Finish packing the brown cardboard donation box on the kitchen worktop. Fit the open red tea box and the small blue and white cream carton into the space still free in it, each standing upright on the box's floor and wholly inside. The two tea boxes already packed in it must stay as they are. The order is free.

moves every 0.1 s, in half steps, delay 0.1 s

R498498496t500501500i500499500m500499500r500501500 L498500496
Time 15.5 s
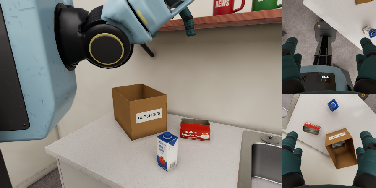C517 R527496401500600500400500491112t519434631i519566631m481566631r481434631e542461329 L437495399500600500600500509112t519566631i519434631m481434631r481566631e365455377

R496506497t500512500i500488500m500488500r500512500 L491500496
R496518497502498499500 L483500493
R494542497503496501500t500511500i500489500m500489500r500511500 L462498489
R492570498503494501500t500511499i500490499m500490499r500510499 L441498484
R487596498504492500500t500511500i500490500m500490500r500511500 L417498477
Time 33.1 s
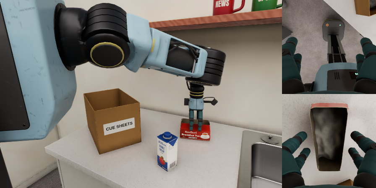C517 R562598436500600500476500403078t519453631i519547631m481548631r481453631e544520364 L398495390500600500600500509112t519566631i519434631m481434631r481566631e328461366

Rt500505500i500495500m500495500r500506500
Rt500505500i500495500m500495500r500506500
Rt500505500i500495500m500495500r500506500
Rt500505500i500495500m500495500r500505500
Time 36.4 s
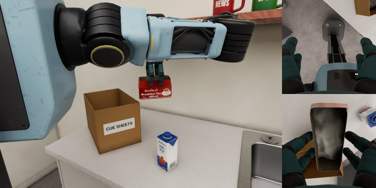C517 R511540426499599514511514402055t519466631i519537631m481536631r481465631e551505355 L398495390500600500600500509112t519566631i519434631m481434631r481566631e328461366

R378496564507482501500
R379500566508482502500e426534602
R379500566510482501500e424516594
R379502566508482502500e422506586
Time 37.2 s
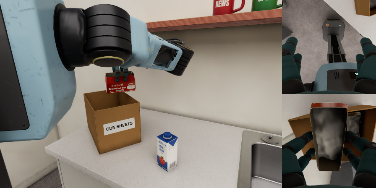C517 R475540448493598519529521407055t519466631i519537631m481536631r481465631e526515388 L398495390500600500600500509112t519566631i519434631m481434631r481566631e329461366

R389502560511482503500
R402502554508484502500
R426502540
R449502528505492502500
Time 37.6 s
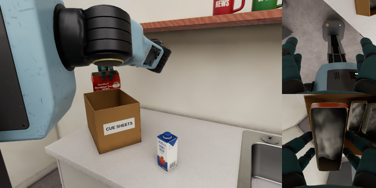C517 R453540460490597523540525412055t519466631i519537631m481536631r481465631e510514397 L398495390500600500600500509112t519566631i519434631m481434631r481566631e328461366

R474500514
hold
hold
hold
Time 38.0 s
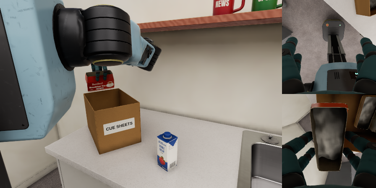C517 R446540464489596524543527414055t519466631i519537631m481536631r481465631e504513400 L398495390500600500600500509112t519566631i519434631m481434631r481566631e328461366

hold
hold
hold
hold
R503500496
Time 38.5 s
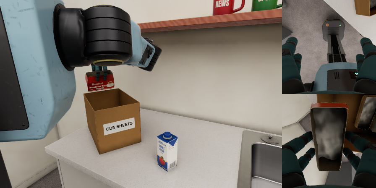C517 R446541464488596525542527414055t519466631i519537631m481536631r481465631e504513400 L398495390500600500600500509112t519566631i519434631m481434631r481566631e328461366

hold
hold
R501498497
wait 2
R501508497
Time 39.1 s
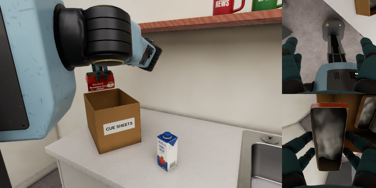C517 R447541464488596525542527414055t519466631i519537631m481536631r481465631e505513400 L398495390500600500600500509112t519566631i519434631m481434631r481566631e328461366

R501524497
R503550496
R503574496
R501596497500498500500
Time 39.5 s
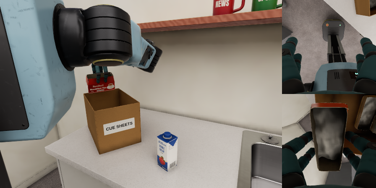C517 R447544464488596525542527414055t519466631i519537631m481536631r481465631e505515399 L398495390500600500600500509112t519566631i519434631m481434631r481566631e328461366

R501610497
R502616499
R502616499
R500614500
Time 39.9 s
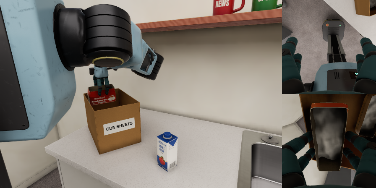C517 R447559465488596524543527414055t519466631i519537631m481536631r481465631e506522397 L398495390500600500600500509112t519566631i519434631m481434631r481566631e328461366

R499610498
R497604499
R498594501
R496580502
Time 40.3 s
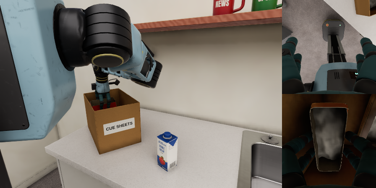C517 R447579465488596524543527414055t519466631i519537631m481536631r481465631e505528394 L398495390500600500600500509112t519566631i519434631m481434631r481566631e328461366

R497564504
R496546502
R498532501
R497518499
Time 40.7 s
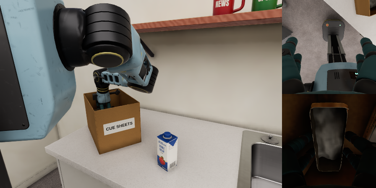C517 R446593466488596524543527414055t519466631i519537631m481536631r481465631e501532393 L398495390500600500600500509112t519566631i519434631m481434631r481566631e328461366

R499510498
hold
hold
hold
R503500496t500505500i500491499m500492499r500509499
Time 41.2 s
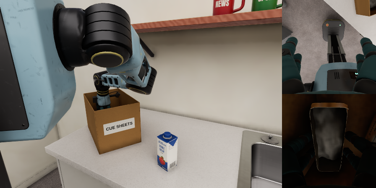C517 R446596466488596525543527414055t519465631i519536631m481536631r481465631e500533393 L398495390500600500600500509112t519566631i519434631m481434631r481566631e328461366

R502496495t500501500i500501500m500501500r500501500
R502486495t500498500i500502500m500502500r500498500
R502478495t500496500i500504500m500504500r500496500
R501478497
hold
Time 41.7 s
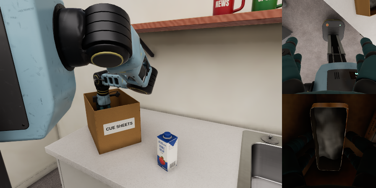C517 R446595466488596525543527414061t519463631i519539631m481539631r481463631e501533393 L398495390500600500600500509112t519566631i519434631m481434631r481566631e328461366

R501494497i500500501m500501500
Rt500499500i500499500m500499500r500499500
Ri500499500m500499500
hold
Rt500505500i500490500m500495500r500505500
R500498500i500495500m500495500
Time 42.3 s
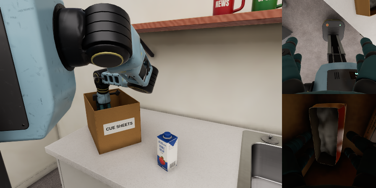C517 R446593466488596525543527414063t519460631i519540631m481540631r481460631e502532393 L398495390500600500600500509112t519566631i519434631m481434631r481566631e328461366

R498498501t500505500i500495500m500495500r500505500
R496498505t500505500i500495500m500495500r500505500
R494498506t500505500m500495500r500505500
R495498507t500501500i500499500m500499500r500501500
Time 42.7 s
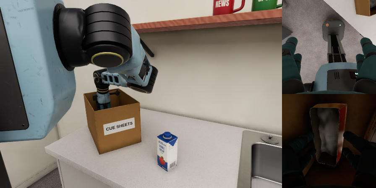C517 R446593467488596525543527414051t519466631i519533631m481535631r481466631e501532394 L398495390500600500600500509112t519566631i519434631m481434631r481566631e328461366

Rt500503499i500494499m500495499r500505499
R497498504t500506499i500488498m500489498r500511498
R500494500t500510498i500483496m500484497r500516497
R501488497t500499501i500501501m500501501r500499501
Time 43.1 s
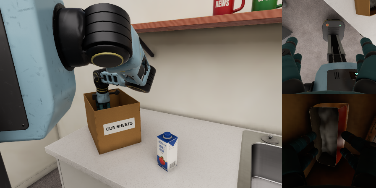C517 R445593468488596524543527414042t519471630i519529631m481529630r481471630e500532394 L398495390500600500600500509112t519566631i519434631m481434631r481566631e328461366

R504476491t500496501i500507501
R505462488i500510502m500508502
R507440485
R507412483i500502500m500501500r500498500
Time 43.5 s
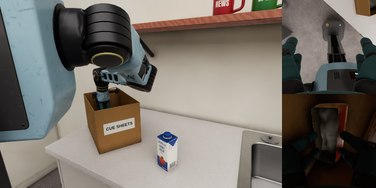C517 R446590467488596525543527414043t519471631i519529631m481529631r481472631e501531394 L398495390500600500600500509112t519566631i519434631m481434631r481566631e328461366

R507388483i500499500e522472506
R505374484
R505378484
R504394486
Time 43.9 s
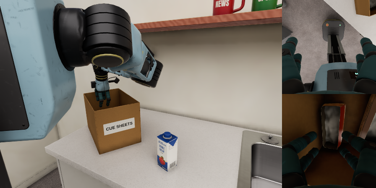C517 R447576465488596525543528414045t519470631i519531631m481530631r481470631e506527395 L398495390500600500600500509112t519566631i519434631m481434631r481566631e328461366

R503424489
hold
R500482496
hold
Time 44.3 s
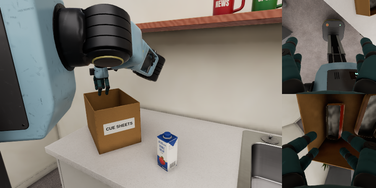C517 R447559463488596525543528414044t519470631i519530631m481530631r481470631e507522396 L398495390500600500600500509112t519566631i519434631m481434631r481566631e328461366

hold
hold
R508498489500504500500t500494500i500505500m500506500r500494500
R518496479499510498500t500482500i500517500m500518500r500482500
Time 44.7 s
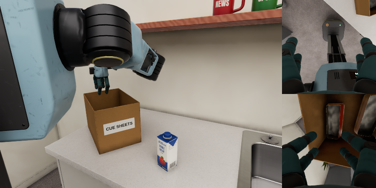C517 R447559463488596525543527414044t519470631i519530631m481530631r481470631e507521396 L398495390500600500600500509112t519566631i519434631m481434631r481566631e328461366

R538492461498518496500t500479500i500521500m500521500r500479500
R556490444494528494500m500517500
R572486427493536492500
R582486416491544491500
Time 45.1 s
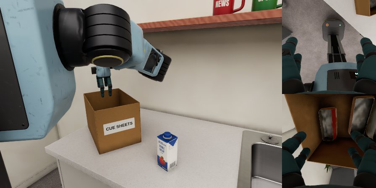C517 R454558457493597524534525409084t519449631i519550632m481550631r481451632e512522394 L398495390500600500600500509112t519566631i519434631m481434631r481566631e328461366

R588484411491546491500
R592484409491548491500
R592484409490548490500e572480452
R591488407490548490500e567470452
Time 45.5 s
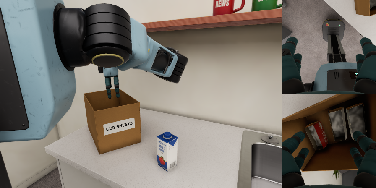C517 R467555444502598522513521403087t519448631i519552632m481552631r481449631e524522387 L398495390500600500600500509112t519566631i519434631m481434631r481566631e328461366

R591492407488548491500
R590498405486548492500
R590506405487548493500
R587512405487548493500
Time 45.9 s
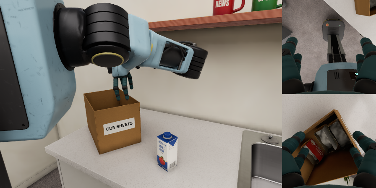C517 R484554427512598514484515403087t519448631i519552631m481552631r481449631e536517378 L398495390500600500600500509112t519566631i519434631m481434631r481566631e328461366

R587522405485548494500
R585528406485548497500
R585536406485548497500
R582542405486548499500
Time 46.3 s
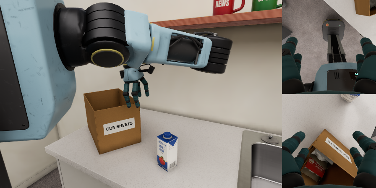C517 R496557414517599504462510408087t519448631i519552631m481552631r481449631e546512364 L398495390500600500600500509112t519566631i519434631m481434631r481566631e328461366

R582544405486548499500
R582544408486548499500
R576540413487546498500
R567536422488540500500
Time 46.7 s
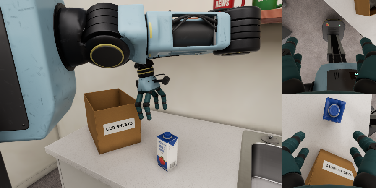C517 R511565398516598492438504422087t519448631i519552631m481552631r481449631e553500347 L398495390500600500600500509112t519566631i519434631m481434631r481566631e328461366

R551528440492530498500
R536518458493522499500
R521508475
hold
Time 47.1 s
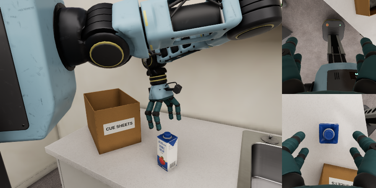C517 R520570388515598484424501435087t519448631i519552631m481552631r481449631e553490338 L398495390500600500600500509112t519566631i519434631m481434631r481566631e328461366

hold
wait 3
R496500497
R495500498
hold
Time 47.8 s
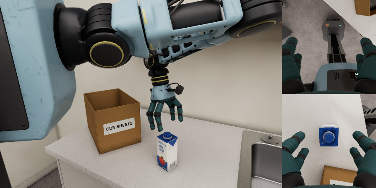C517 R522571386514597482422500437087t519448631i519552631m481552631r481449631e553488337 L398495390500600500600500509112t519566631i519434631m481434631r481566631e328461366

hold
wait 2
R498504496
R498512496
R498526496
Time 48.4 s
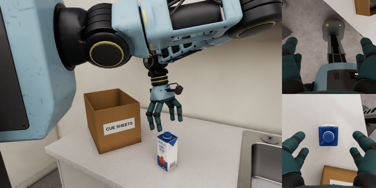C517 R521571386514597482422500437087t519448631i519552631m481552631r481449631e553489337 L398495390500600500600500509112t519566631i519434631m481434631r481566631e328461366

R499540498
R499552498
R499560498
R499558498
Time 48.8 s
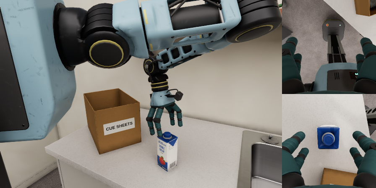C517 R521577386514597482422500437087t519448631i519552631m481552631r481449631e553491339 L398495390500600500600500509112t519566631i519434631m481434631r481566631e328461366

R499552498
R498538496
R498526496
hold
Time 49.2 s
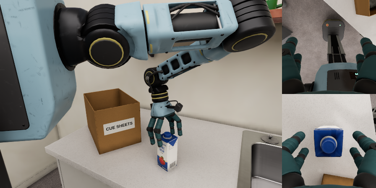C517 R521586386514597482422500437087t519448631i519552631m481552631r481449631e553496342 L398495390500600500600500509112t519566631i519434631m481434631r481566631e328461366

hold
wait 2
Rt500505500i500496500m500496500r500504500
hold
Rt500505500m500496500r500504500
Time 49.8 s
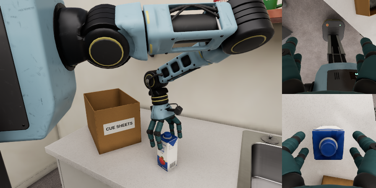C517 R521588386514597482422500437086t519449631i519551631m481552631r481449631e553496343 L398495390500600500600500509112t519566631i519434631m481434631r481566631e328461366

Rt500505500i500496500m500496500r500504500
Rt500505500i500496500m500496500r500504500
Rt500505500i500496500m500496500r500505500
Rt500505500i500496500m500496500r500505500
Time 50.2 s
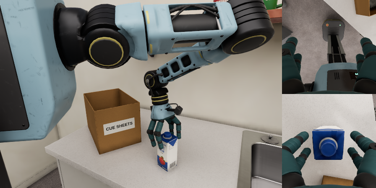C517 R521588386514597482422500437074t519456631i519547631m481547631r481454631e553496343 L398495390500600500600500509112t519566631i519434631m481434631r481566631e328461366

Rt500505500i500496500m500496500r500505500
Rt500505500i500496500m500496500r500505500
Rt500505500i500496500m500496500r500505500
Rt500505500i500496500m500495500r500505500
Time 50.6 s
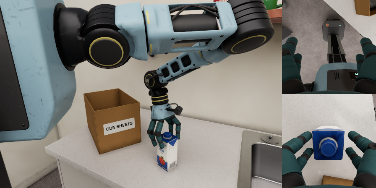C517 R521588386514597482422500437066t519461631i519543631m481543631r481459631e553496343 L398495390500600500600500509112t519566631i519434631m481434631r481566631e328461366

Rt500505500i500496500m500495500r500505500
Rt500501500i500496500m500495500r500505500
Rt500499500i500495500m500495500r500505500
Ri500495500m500495500r500505500
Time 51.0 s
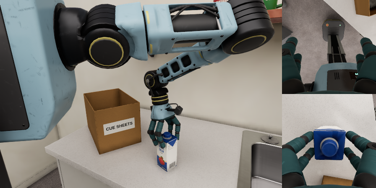C517 R521588386514597482422500437055t519466631i519538631m481537631r481465631e553496343 L398495390500600500600500509112t519566631i519434631m481434631r481566631e328461366

Ri500495500m500495500r500505500
Ri500495500m500495500r500500499
Rt500503500i500496499m500496499r500504499
Rt500507499i500490498m500490498r500511498
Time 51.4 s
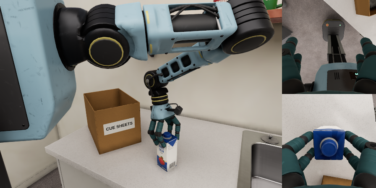C517 R521588386514597482422500437053t519465631i519534632m481533631r481466631e553496343 L398495390500600500600500509112t519566631i519434631m481434631r481566631e328461366

Rt500511498i500484496m500484496r500518496
Rt500511498i500483496m500483496r500519496
Rr500517497
hold
hold
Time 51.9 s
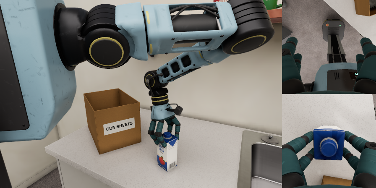C517 R521588386514597482422500437048t519468631i519532631m481531631r481469631e553496343 L398495390500600500600500509112t519566631i519434631m481434631r481566631e328461366

R497486499
R496472500500498500500
R488446507500492500500
R479422516500486500500
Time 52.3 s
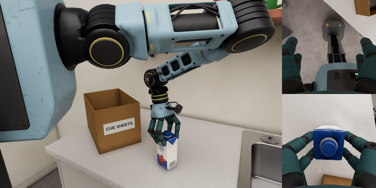C517 R521586387514597482423500437048t519468631i519532631m481531631r481469631e553496342 L398495390500600500600500509112t519566631i519434631m481434631r481566631e328461366

R467398527502476499500
R456386536500468500500
R449382544500462500500
R445382549500460500500
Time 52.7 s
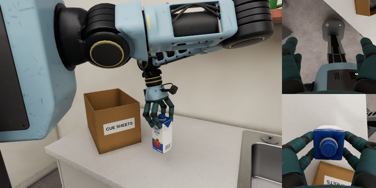C517 R517572391516597485430500428048t519468631i519532631m481531631r481469631e553494342 L398495390500600500600500509112t519566631i519434631m481434631r481566631e328461366

R443382550500458500500
R443384550500458500500
R447394545500460500500e473548588
R450408541500464500500e473514583
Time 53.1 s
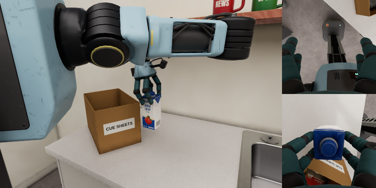C517 R508553399519597489449500414048t519468631i519532631m481531631r481469631e552502351 L398495390500600500600500509112t519566631i519434631m481434631r481566631e328461366

R451416540500466500500e472476579
R447418549499464498500e466446580 Le501502502
R439420563499462498500e454434587
R430432580502460499500e444436590
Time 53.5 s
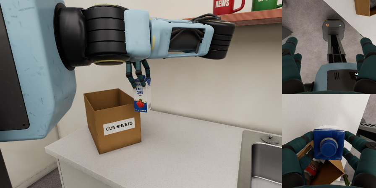C517 R500538407521598492468499405048t519468631i519532631m481531631r481469631e547502365 L398495390500600500600500509112t519566631i519434631m481434631r481566631e328460366

R423450592502458499500e434438588
R420472600503456501500e428440581
R419488606503456501500e423436572
R421496609503456501500e415450569
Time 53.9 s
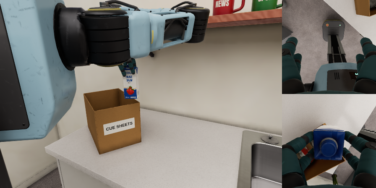C517 R487530424523597497495498400048t519468631i519532631m481531631r481469631e537491380 L398495390500600500600500509112t519566631i519434631m481434631r481566631e328461366

R422500611504456500500e410462565
R423502613504456500500
R422504611504458503500
R427504604504460503500
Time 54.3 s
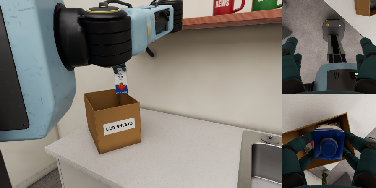C517 R474530443523597503519498402048t519468631i519532631m481531631r481469631e522484391 L398495390500600500600500509112t519566631i519434631m481434631r481566631e328461366

R435504590504464503500
R451502568504472503500
R465500544503480501500
R480500522
